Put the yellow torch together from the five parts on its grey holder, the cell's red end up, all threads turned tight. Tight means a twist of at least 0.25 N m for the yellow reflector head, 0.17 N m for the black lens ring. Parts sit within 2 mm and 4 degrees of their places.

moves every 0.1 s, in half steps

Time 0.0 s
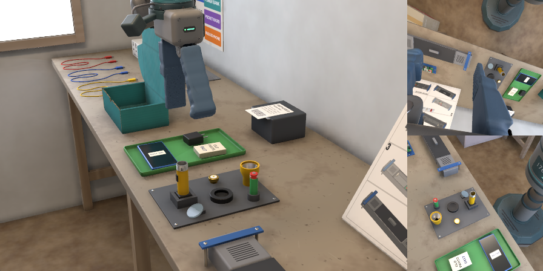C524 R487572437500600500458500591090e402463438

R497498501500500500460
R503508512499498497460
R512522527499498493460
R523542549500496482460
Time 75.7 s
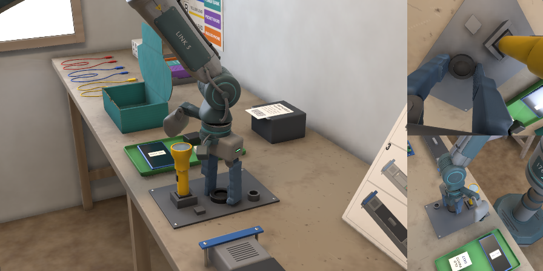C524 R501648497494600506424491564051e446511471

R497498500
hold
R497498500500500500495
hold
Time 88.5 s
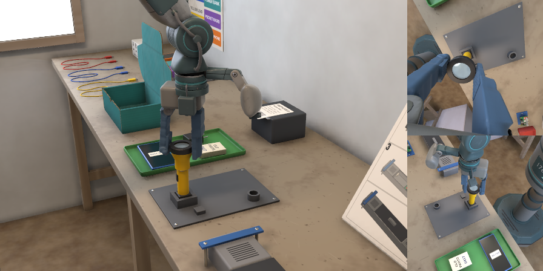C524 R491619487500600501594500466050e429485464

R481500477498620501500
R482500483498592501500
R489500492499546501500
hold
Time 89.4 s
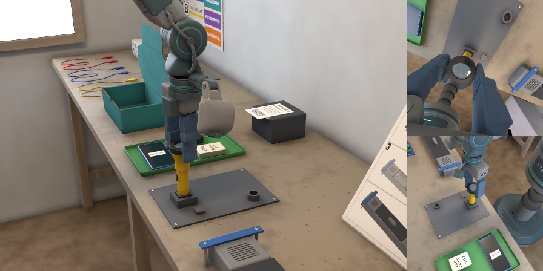C524 R489620484500600500554500416050e428483463

hold
hold
hold
R502496501500474500500
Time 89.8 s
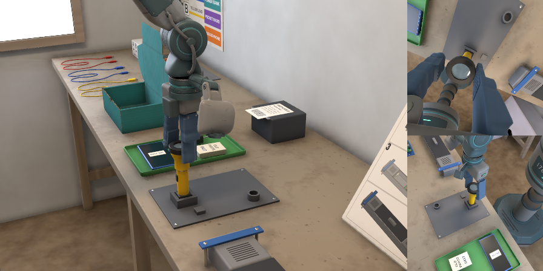C524 R488620484500600500554500416059e428484463

R511496509500426500500
R517496518500392500500
R513496523500382500500
R506498526500380500500
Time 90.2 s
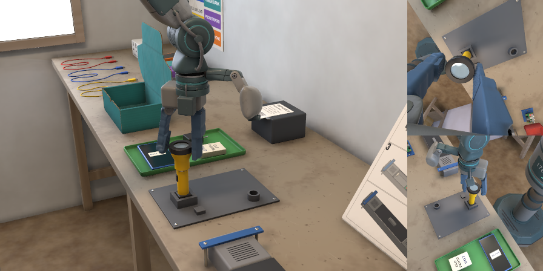C524 R491620487500600500595500470059e429485465

R500498527500380500500
R494498527502382500500
R488496527502382500500
R481496523502380501500
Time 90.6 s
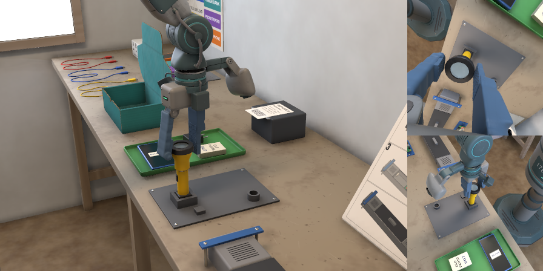C524 R491620493500600499583500555059e429486468

R476498518502380501500
R473498512503382500500
R471498506502382499500
R469498502500382500500
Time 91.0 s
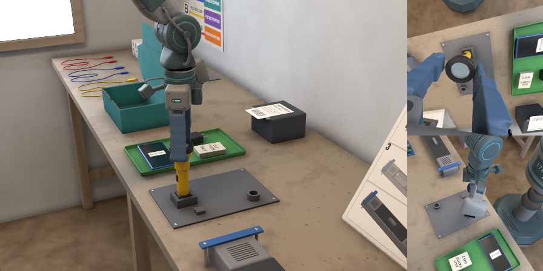C524 R485620496501600500498500600059e426484469

R469498495500382502500
R471496488500380502500
R475496482500380500500
R478498479499382502500
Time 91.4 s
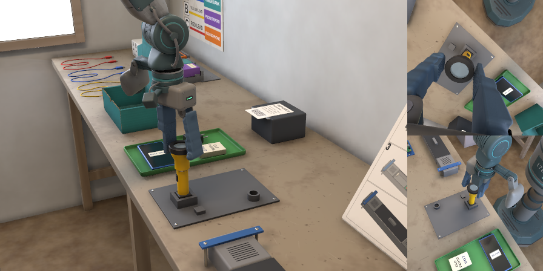C524 R479619494501600500421501561059e423481468

R485498473500382503500
R491498470501380502500
R496498470500380500500
R503498472498382500500
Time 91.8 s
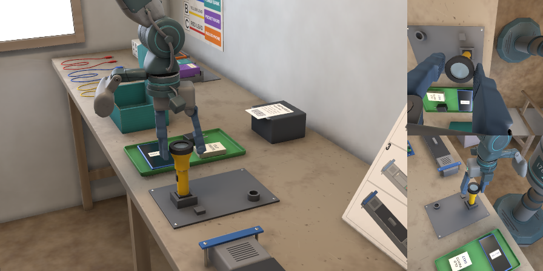C524 R478619488501600500403501477059e423480465

R509498473498382500500
R513498475500382500500
R518498479500380500500
R523498486499380501500
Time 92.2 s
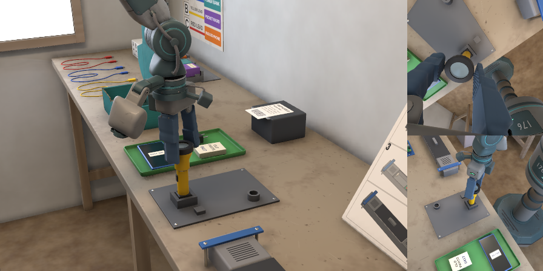C524 R482620483500600500457500410059e424480462

R526498496498382501500
R520498502499408498500
R508496501500454498500
hold
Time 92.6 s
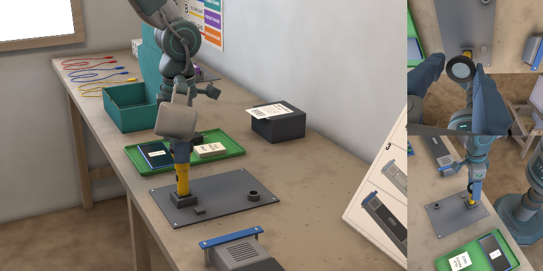C524 R485620483500600500509500400059e427482462

hold
hold
R498498500500502500488
hold
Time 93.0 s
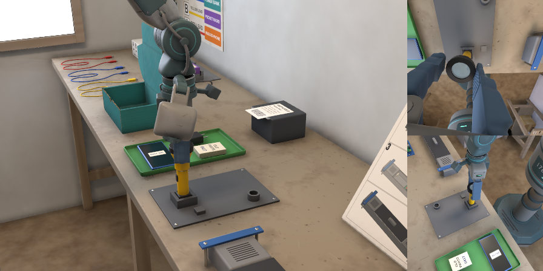C524 R485619483500600500508500400058e427482462

hold
hold
R492498499500526498500
R482498503500574498495
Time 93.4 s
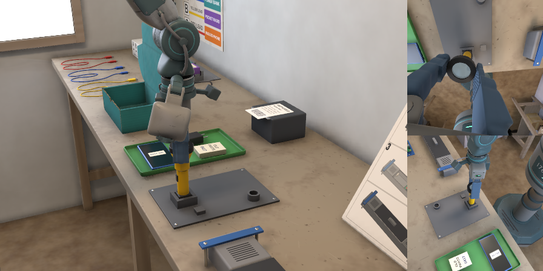C524 R484620483500600500493500400051e426482462

R474498506500608500500
R476500512500618500500
R479500517500618500500
R482500520500618500500
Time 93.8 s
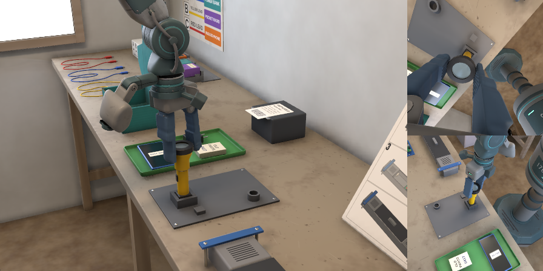C524 R480620486500600499419500441050e424480464

R487498523501620501500
R492500526503620499500
R499500525502618499500
R504500524500618498500
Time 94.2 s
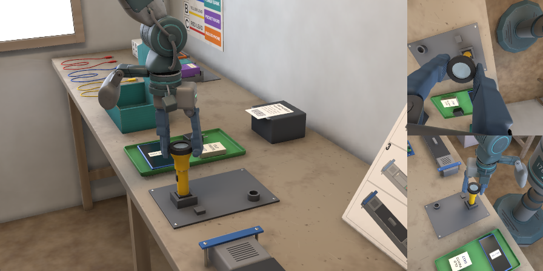C524 R479620491500600500403500526050e423481466

R511500523500620500500
R516500520501620497500
R520500515501620497500
R523500511500618497500
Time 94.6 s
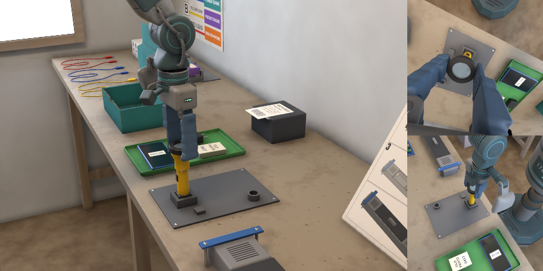C524 R482620495499600500460500592050e425483469

R525500505499618497500
R526500498499620497500
R525498492500620496500
R522498487499618496500
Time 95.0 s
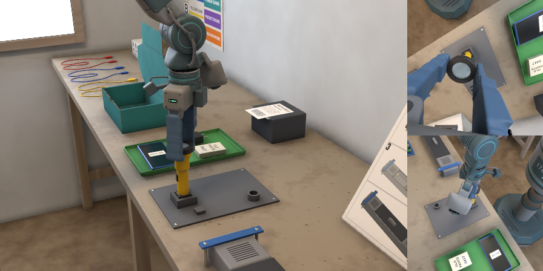C524 R488620495500600501546500589050e427485469

R519500482499618498500
R516500477499620498500
R511500474499620499500
R505500473498618499500
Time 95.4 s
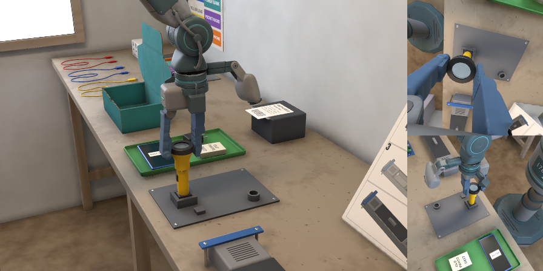C524 R491620490500600501598500520050e429486466

R499500472498618499500
R493500473498618500500
R487500473498620500500
R481500477498620501500
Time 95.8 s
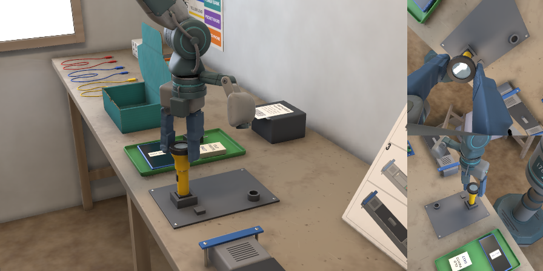C524 R490620485501600501577500436050e429485463

R483500485498592501500
R489500494499544501500
hold
hold
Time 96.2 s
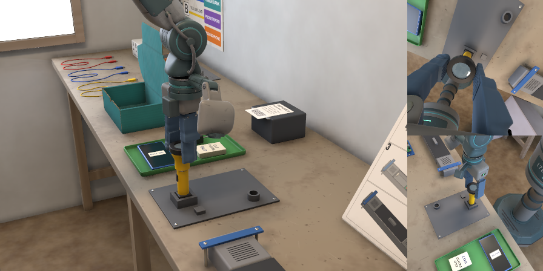C524 R488620484500600500554500416050e428484463

R496500500500500500510
R496500500500500500508
hold
hold
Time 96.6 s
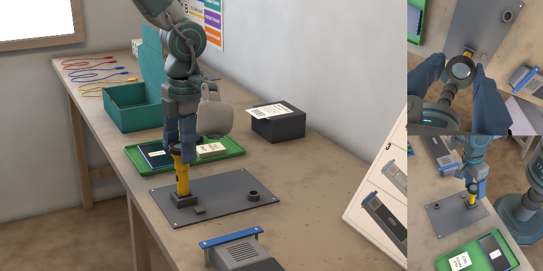C524 R488620484500600500554500416059e428484463

R500496500500492500500
R508496505500452500500
R515496513500410500500
R516496519500390500500
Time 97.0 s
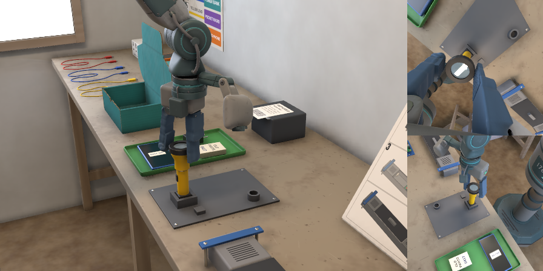C524 R490620485500600500579500439059e429485463

R510496523500388500500
R503498525500388500500
R500498527502388500500
R493498526502388500500
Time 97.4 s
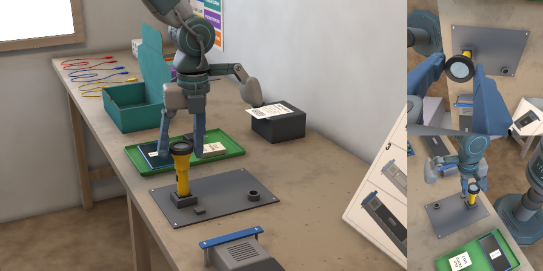C524 R492620491500600500596500528059e430486466

R487498524500388500500
R482496523500388500500
R478496518503388499500
R474496513503388500500
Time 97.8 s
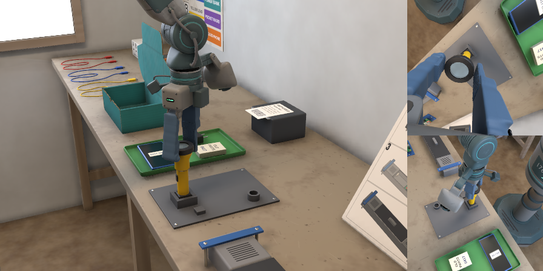C524 R489620495500600500552500585059e428486469

R473498505501388502500
R471498502500388500500
R471500496500388500500
R473498492500388502500
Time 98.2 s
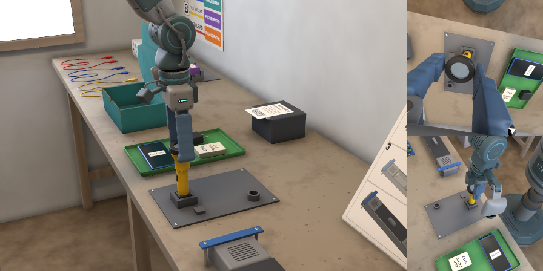C524 R482620496501600500461500592059e425483469

R475498486499388502500
R477498480499388502500
R481496476502388501500
R488496474501388502500
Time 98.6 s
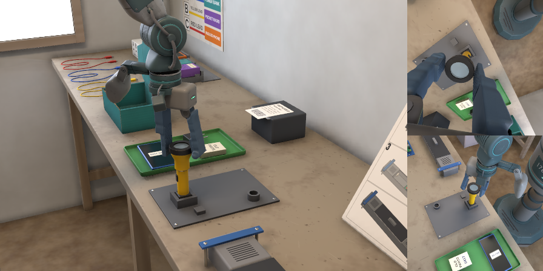C524 R478620492500600501406500533059e423481467

R494498472500388500500
R500498471498388500500
R506498472498388500500
R511498476500388500500
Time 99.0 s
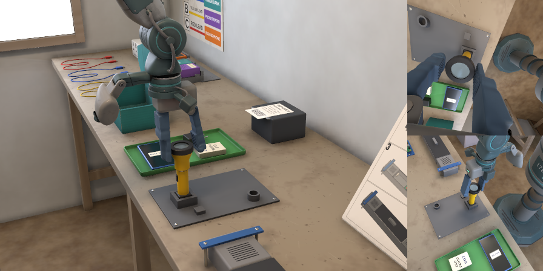C524 R479620487500600500408500461059e423480464

R514498482500396500500
R510498490500436500500
R503498497499476499500
hold
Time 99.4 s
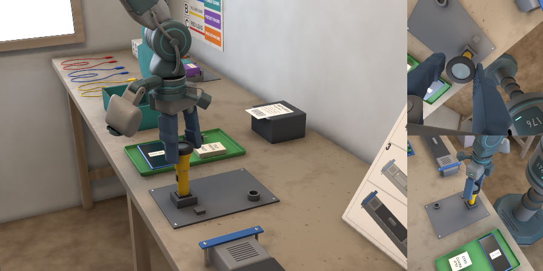C524 R481620484500600500439500421059e425480463

hold
R497498500500502500488
hold
hold
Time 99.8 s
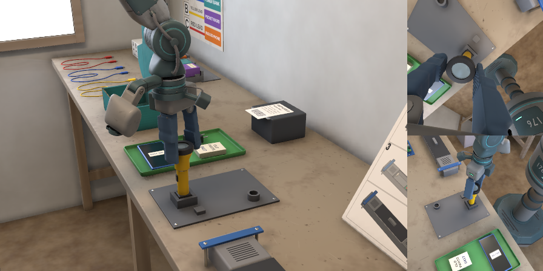C524 R481620484500600500438500421051e424480463

hold
hold
hold
R497498500500508500495
R492498506500546500500
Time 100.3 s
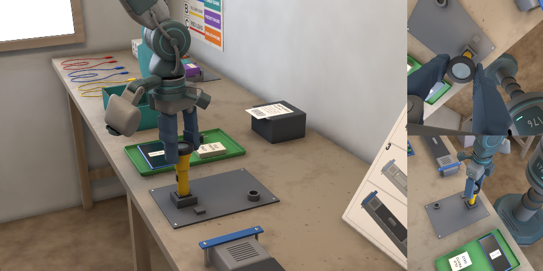C524 R481620484500600500436500423051e424480463

R486498514500586500500
R486498520500606500500
R490498522500608500500
R495498524500610500500
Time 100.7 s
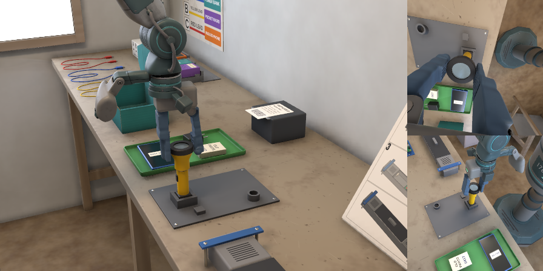C524 R479620487501600500403500474051e423480465

R500498524500610500500
R505498522500610500500
R509498520502610500500
R513498518502610499500
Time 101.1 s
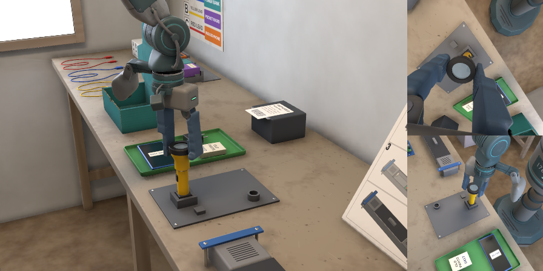C524 R480620493499600499421500561051e424482468

R517498515500608497500
R519498511500608497500
R522498505501610498500
R523498499501610498500
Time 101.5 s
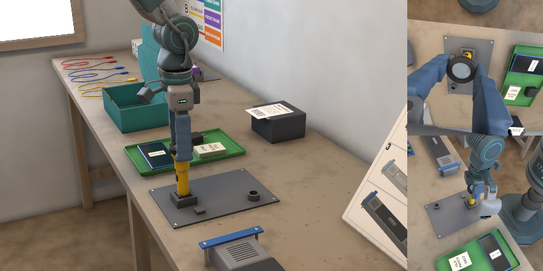C524 R484620496499600500491500600051e426484469

R523498494500610498500
R521498492498608498500
R518498486497608499500
R515498482499610498500
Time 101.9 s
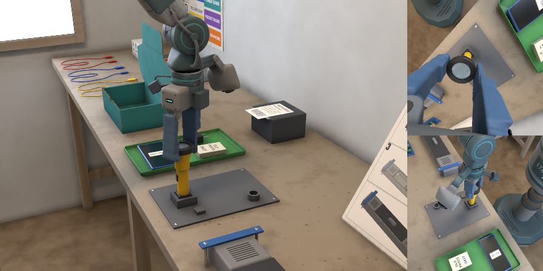C524 R489620494499600500566500575051e429486468

R511498480499612498500
R506498476498612499500
R502498477498604499500
R500498485498568500500
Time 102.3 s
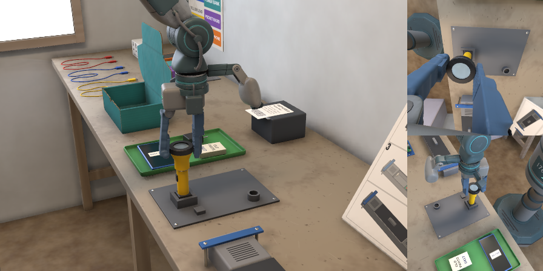C524 R491620490500600501600500506052e429486466

hold
hold
R498500500
R498500500500502500513
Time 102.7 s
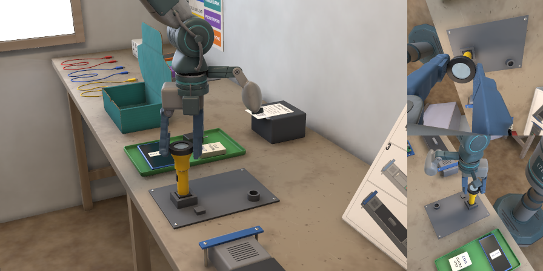C524 R491620489500600500600500495051e429486465

hold
hold
hold
R498494498
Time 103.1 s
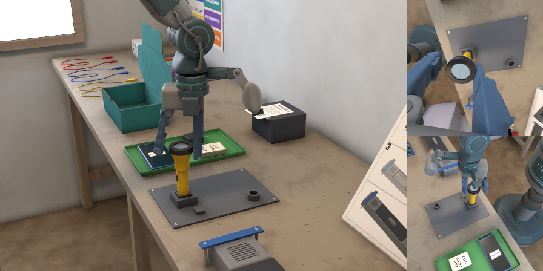C524 R491620489500600500600500494064e430486465

R500486498
R502476500
R500458500
R492442496
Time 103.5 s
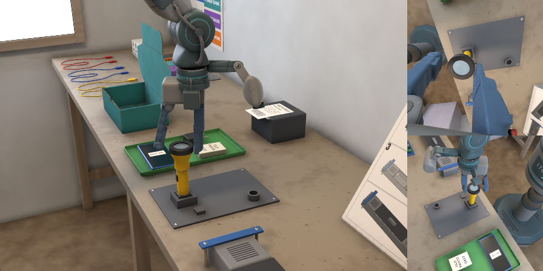C524 R492615489500600500600500494064e428484465

R478428491
R465428488
R465440488
R471458490
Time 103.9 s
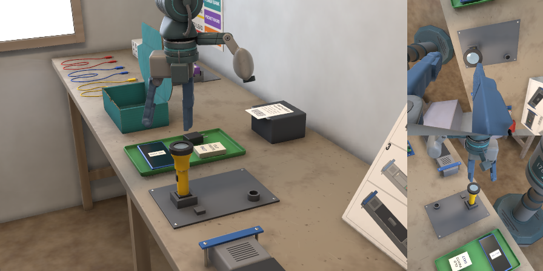C524 R487603487500600500600500494064e418475461

R484478495
hold
R498498500
hold
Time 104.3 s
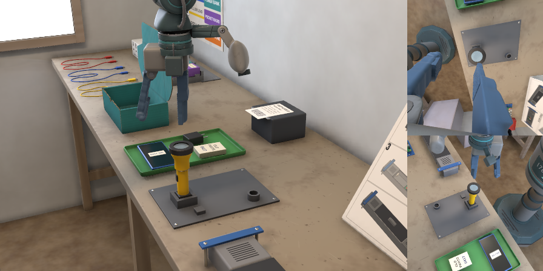C524 R484599486500600500600500494064e416473460

hold
hold
hold
hold
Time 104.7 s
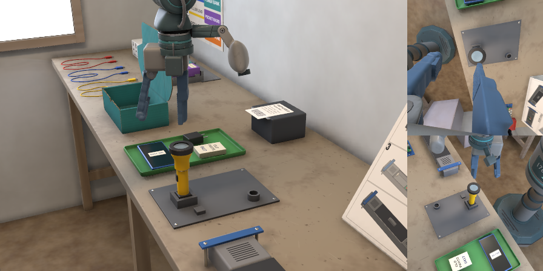C524 R484599486500600500600500494064e415473460

hold
hold
hold
hold
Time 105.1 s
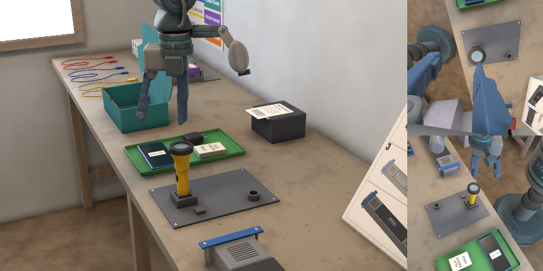C524 R484599486500600500600500494064e416473460

done
